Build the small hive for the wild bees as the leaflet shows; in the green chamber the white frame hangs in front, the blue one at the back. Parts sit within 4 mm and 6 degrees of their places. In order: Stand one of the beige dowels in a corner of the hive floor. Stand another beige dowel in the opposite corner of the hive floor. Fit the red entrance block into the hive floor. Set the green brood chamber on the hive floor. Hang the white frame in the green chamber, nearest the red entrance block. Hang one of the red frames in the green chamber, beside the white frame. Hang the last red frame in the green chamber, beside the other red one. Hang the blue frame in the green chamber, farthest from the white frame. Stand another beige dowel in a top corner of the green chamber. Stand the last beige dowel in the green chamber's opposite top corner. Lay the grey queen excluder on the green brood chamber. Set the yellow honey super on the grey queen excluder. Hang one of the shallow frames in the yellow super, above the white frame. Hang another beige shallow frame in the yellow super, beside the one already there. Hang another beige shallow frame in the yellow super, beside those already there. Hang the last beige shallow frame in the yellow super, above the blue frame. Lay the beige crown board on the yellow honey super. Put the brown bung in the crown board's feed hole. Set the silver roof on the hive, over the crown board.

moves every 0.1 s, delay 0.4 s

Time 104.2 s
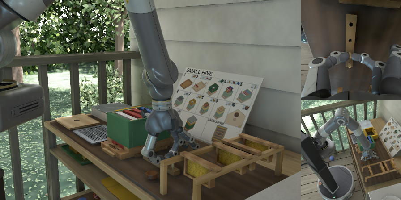C513 R513601478507600505580492560003t500484657i530614666m500511659r470615664e472444449

R484454516500493501500i500493504r500492504
R477460523499490501500i500496502r500492504
R471468529499488501500r500493503
R466477534500486501500i500498501
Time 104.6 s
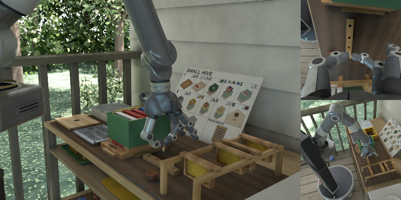C513 R511585479507600506578491562003t500484657i530605672m500511659r470605671e463435446

R464484536500485501500
R463490537500484501500e488494507
R463493538500484501500e491496507
R462493538500484501500
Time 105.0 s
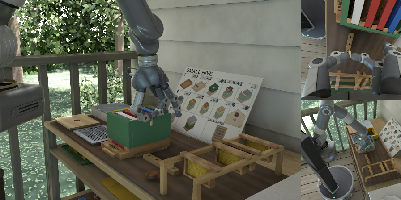C513 R500569490506600506567491574003t500484657i530599675m500511659r470596675e448425445

R463492538501484501500
R463493536501485501500
R468498531501487501500
R476506524501490501500
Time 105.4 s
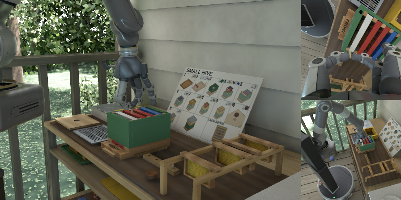C513 R483564506504600507547492588003t500484657i530598675m500511659r470595676e441422449

R485511516500493500500
R493514508
R498512503501499500500
R499507500
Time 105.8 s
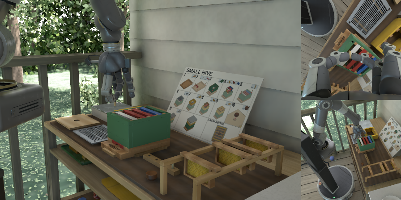C513 R468562521502600508527491596003t500484657i530598675m500511659r470595676e437421454

R500503499
hold
hold
hold
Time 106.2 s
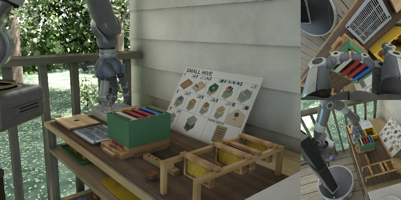C513 R465568524502600508522491597003t500484657i530598675m500511659r470595676e441423458

hold
hold
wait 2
R500500500500500501500
R500501500501500501500
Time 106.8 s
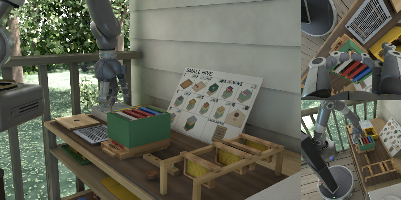C513 R465568524502600509522491597003t500484657i530598675m500511659r470595676e441423459

R500502500501500501500
R499503500
R499504501
R500504500
R500503500
R500503500
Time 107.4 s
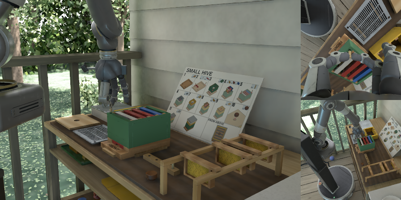C513 R465569524501600510522491597003t500484657i530598675m500511659r470595676e442424458

hold
hold
hold
R500504500t500503499m500496498
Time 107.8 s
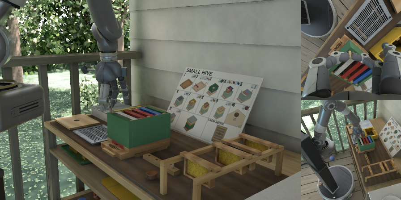C513 R464570524500600509523491597003t500484657i530598675m500511659r470595676e443424459

R500507500t500501500m500499500
R500505500t500498500m500501500
Rt500497500m500502500
Rt500496499m500503499
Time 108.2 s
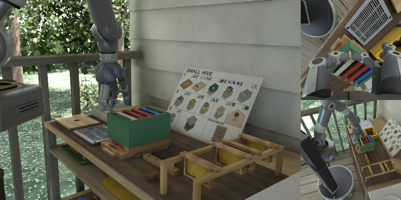C513 R464571524500600510523491597003t500484657i530598675m500511659r470595676e443425459

Rt500494500i500508496m500508500r500509496
Rt500496500i500516491m500507500r500516492
Ri500515490r500517491
R500499500i500510493r500516489
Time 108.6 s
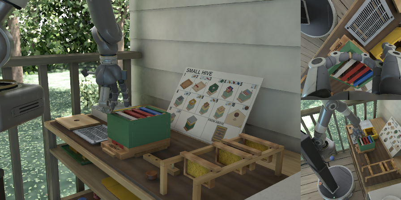C513 R464573524500600509522491597007t500483658i530598675m500512660r470595676e444425461

R500495500i500506495r500514489
R500489499i500514488r500511491
R503483496500501500500i500513489
R508481491500502500500
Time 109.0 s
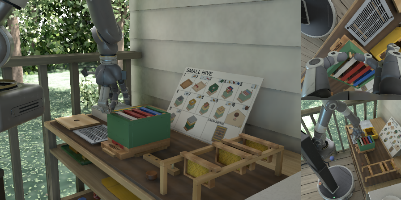C513 R464573524500600510523491597018t500478657i530612668m500519660r470609669e444425460

R516488483500505500500i500508493
R524497476500507500500i500505496r500501499e503499485
R530504470499508500500
R534508466499509500500i500500499
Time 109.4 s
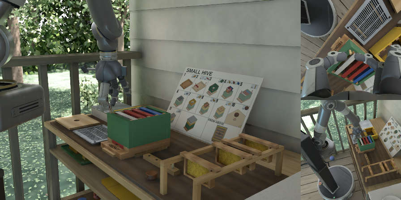C513 R465568523501600510523490597019t500477658i530619662m500520660r470623658e441423458

R535509464499510500500
R535508464499510500500
R535508464500510500500i500501500
R534508464500510499500
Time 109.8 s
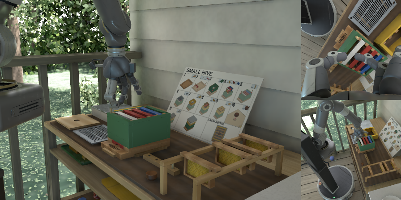C513 R475566513502600509532491594020t500477658i530625657m500520660r470624657e441422451

R534508463499510499500
R534509464499510499500
R535511465499509499500
R533515466500509499500e520514485
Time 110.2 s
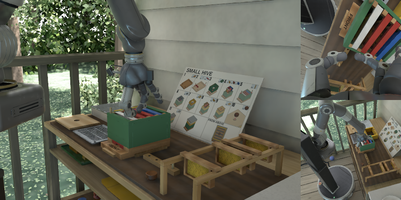C513 R491570498502600509546491588020t500477658i530625656m500520660r470624657e447424445

R529524469500509499500
R524532475500507499500
R516535485499504499500
R508533492499502499500
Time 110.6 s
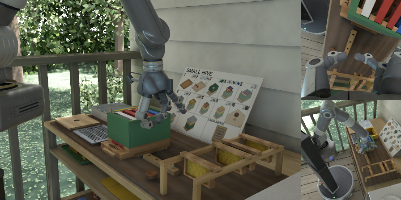C513 R507574482504600507559492580020t500477658i530625657m500520660r470624657e454428440

R503524497
R501515499
R500508500
R500504500
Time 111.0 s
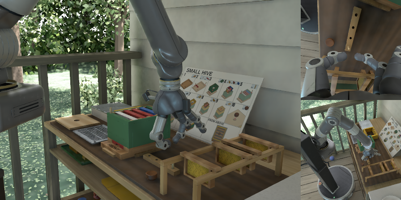C513 R518587471505600507567492574020t500477658i530625657m500520660r470624657e466437436

hold
hold
hold
hold
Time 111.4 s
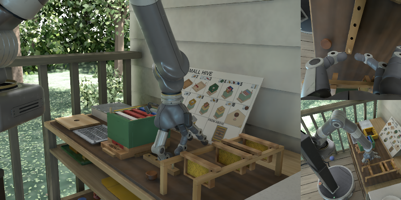C513 R519595470506600506568491573020t500477658i530625657m500520660r470624657e471442438

hold
R500506500
R500511500
R500513500
R500512500500501500500
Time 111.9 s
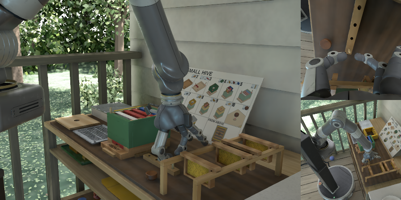C513 R519595470506600506567491573020t500477658i530625657m500520660r470624657e471442439

R499509500
R500505500
hold
hold
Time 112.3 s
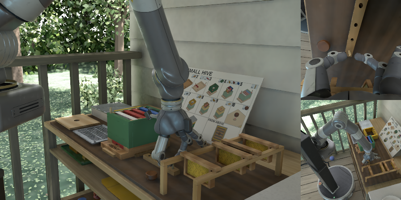C513 R519600470506600506568491573020t500477658i530625657m500520660r470624657e473445440

hold
Rt500505500m500496500
hold
Rm500496500
Rt500504500m500495500
hold
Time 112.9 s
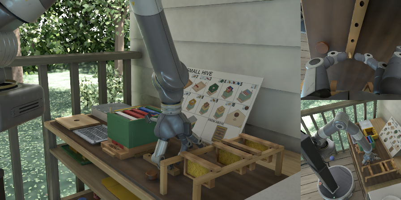C513 R519602470506600506568491573020t500477658i530625657m500520660r470624657e475446440

Rt500503500m500495500
Rt500504500m500495500
Rt500500499m500499499
Rt500501498i500498502m500496497r500497503
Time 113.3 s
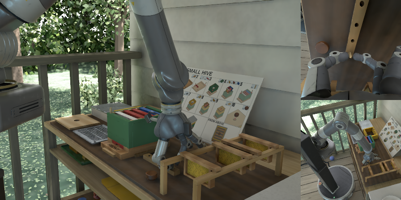C513 R519602470506600506568491573010t500482658i530625657m500515660r470624657e475446440

Rt500503497i500493506m500493495r500494505
R499497500t500505497i500490508m500492496r500493506
R499492500i500491507m500492496r500492506
R500482501t500505498i500492506r500492506
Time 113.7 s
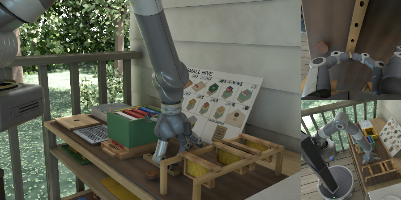C513 R519602470506600506568491573005t500484658i530625657m500512660r470624657e475446440

R500471504i500492505r500492506
R500465511500501500500i500492505r500492505
R499465523500502500500i500492505r500492505
R499469534500503501500i500492505r500492505
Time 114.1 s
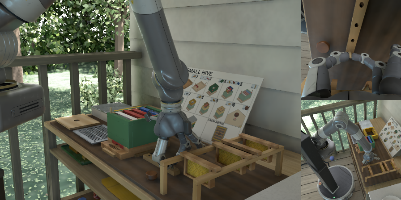C513 R519600470506600506568491573003t500484657i530616665m500511659r470617663e474445440

R499475542500504501500i500493504r500492505e491493517
R499480546500504501500r500491504
R499480548500504500500
R499480548500504500500i500498501r500495502
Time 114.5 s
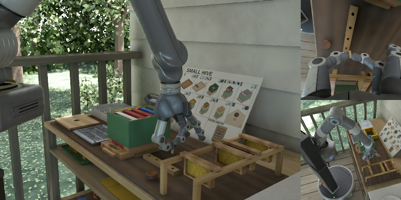C513 R518586475507600506569491572003t500485657i530606671m500511659r470607670e465437441

R499480548500504500500
R499481547500504500500
R498482545501504500500
R498486539501503500500
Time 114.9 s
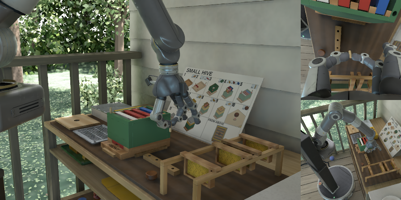C513 R518576495506600506574492567003t500485657i530600675m500511659r470597675e461434450

R499492530500503500500
R500500520
R500507511e507507504
R500509504501500500500
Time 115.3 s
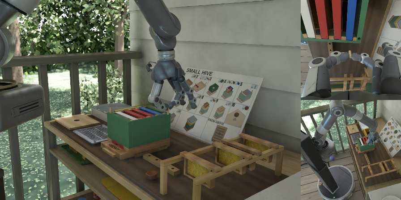C513 R517567516506600506578491562003t500485657i530598675m500511659r470595676e458434460

R501506501
R500503500
hold
hold
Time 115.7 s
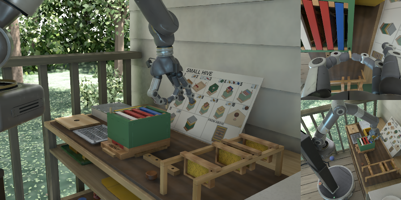C513 R516567526506600505579492560003t500485657i530598675m500511659r470595676e460436465

hold
hold
hold
hold
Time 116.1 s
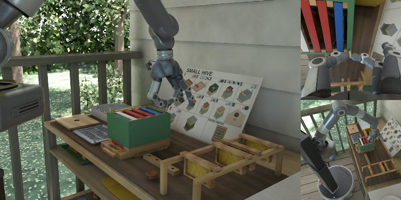C513 R516569526506600506580492560003t500485657i530598675m500511659r470595676e461437465

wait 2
R500501500499500501500
R500502500
R500503500
R499504499
R499504500
R500504500
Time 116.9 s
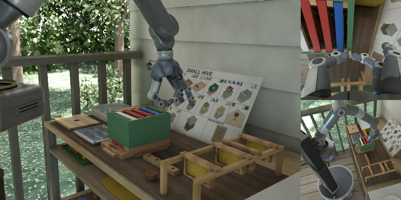C513 R516569526506600505580492560003t500485657i530598675m500511659r470595676e461438465

R500503500
hold
hold
R500500500
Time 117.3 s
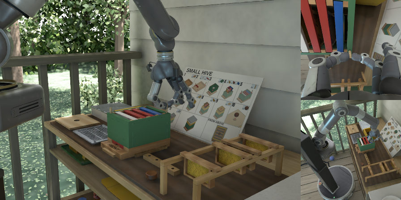C513 R516570526505600505580493560003t500485657i530598675m500511659r470595676e462438465

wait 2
R500504500t500503499m500496499
R500507500t500501500m500499500
R500505500t500498500m500501500
Rt500497499m500503499
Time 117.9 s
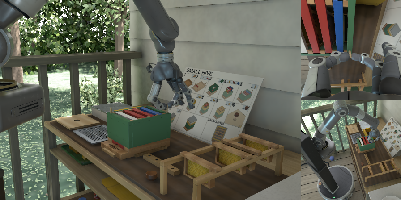C513 R516571526506600505580493560003t500485657i530598675m500511659r470595676e462439466

Rt500496500m500504499
Rt500494501i500507496m500507500r500509496
Rt500496501i500515491r500519490
Ri500520487m500504501r500520488
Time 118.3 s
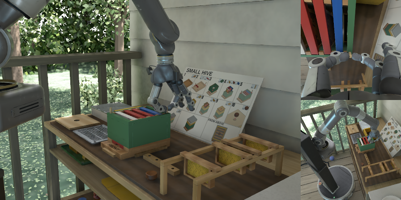C513 R516573526505600505580493560006t500483658i530598675m500512660r470595676e463440466

Rt500499500i500515489r500516489
R500497500i500511491r500512491
R500492500i500507494r500508493
R500486500i500505496r500505496
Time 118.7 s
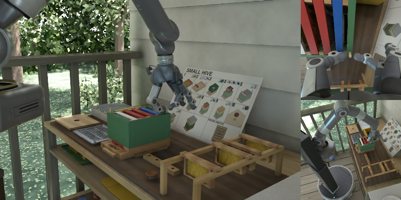C513 R516573526506600505580493560017t500478658i530609669m500519659r470608670e463440466

R500483500r500502498
R500486500i500501499r500504496
R500490500r500503497
Rr500503497
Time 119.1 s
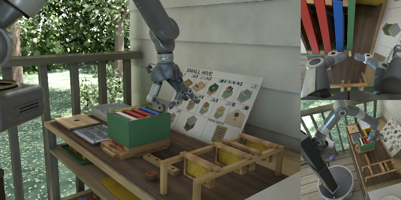C513 R516571526506600505580493560019t500478658i530623659m500520660r470622659e462439466

Rr500504496
hold
hold
Rm500501501
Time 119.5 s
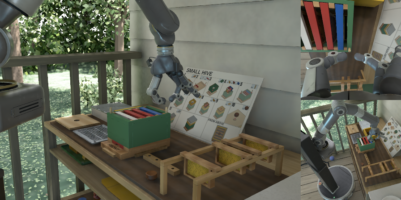C513 R516565526506600505580492560019t500478658i530624657m500520660r470622659e459436464

Rt500492508i500496504m500507507r500499501
Rt500473518i500485511m500530518r500489508
Rt500447520i500473518m500548519r500477515
Rt500444511i500473516m500555510r500478513
Rt500455500i500481510r500480510
hold
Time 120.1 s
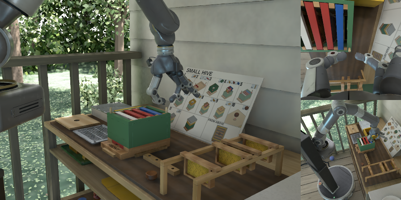C513 R516565526506600505580493560027t500474662i530623659m500524665r470621661e459436464

Rt500488497m500510498
hold
R499499500
R499494500i500499500
